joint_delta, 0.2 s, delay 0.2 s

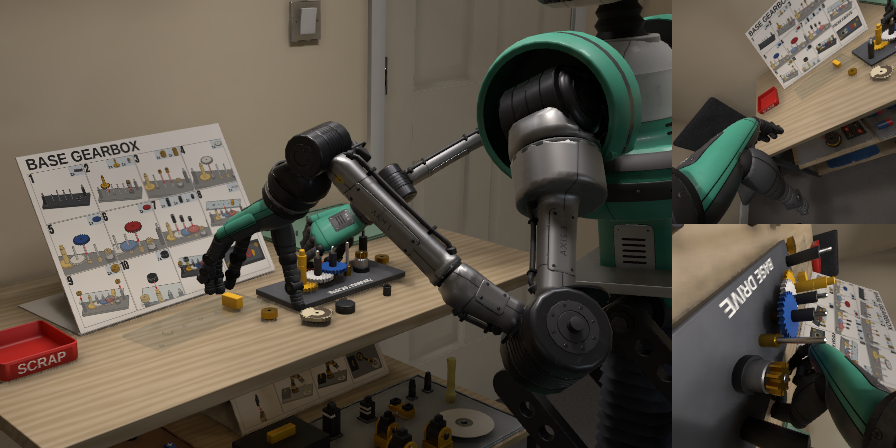R joints 83 32 -106 85 29 -26 11, 621 -54 7, 58 -20 -79, 32 95 0, 10, tips 17 29 106, 18 65 107, 6 43 74, -10 40 66, -21 39 59. L joints -21 33 58 134 63 -91 -8, 315 456 174, 0 0 -100, -100 0 0, 96, tips 15 12 123, 21 -106 124, 4 -106 125, -13 -107 122, -28 -104 102. Torso joints 232. Base. Camera -413 1284 580, 57 -77 -28, -80 -59 0

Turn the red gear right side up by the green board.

R498500501499498500501493t500503500i500494500m500500500r500500500l500500500 L500501499500500500501500 B500500500
